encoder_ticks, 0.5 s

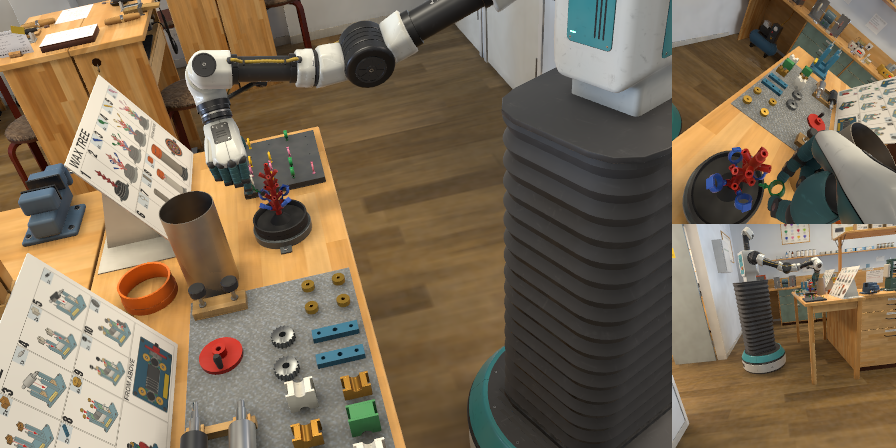R joints 57 29 43 53 -103 -80, 552 -410 980, -6 1 -100, 36 93 -2, 7, tips 15 31 124, 16 62 126, 7 44 69, -10 41 62, -21 39 56. Torso joints 413. Base. Camera 870 633 1657, -34 -72 -60, -83 53 -16
2701,2380,2539,2650,873,1136,7,15,31,124,16,62,126,7,44,69,-10,41,62,-21,39,56,413,0,0,2048

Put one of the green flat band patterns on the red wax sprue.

2667,2390,2585,2685,874,1158,0,16,35,123,16,58,124,7,44,70,-10,41,62,-21,39,56,413,0,0,2048
